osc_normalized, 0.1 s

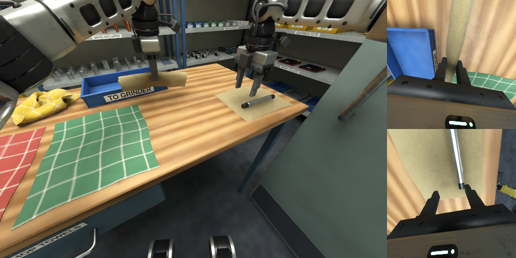R 544 -209 914, 0 0 -100, -91 -41 0, 61. L 589 109 951, 14 7 -99, -95 -26 -15, 23. Base. Head -3 43. Camera 123 -4 1120, 73 -4 -68, -5 -100 0

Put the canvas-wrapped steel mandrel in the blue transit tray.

[-0.013, 0.005, -0.004, 0.000, 0.000, 0.000, -0.28, 0.032, 0.079, 0.007, 0.003, -0.027, 0.033, 0.77, 0.000, 0.000, 0.000, 0.000, 0.000]
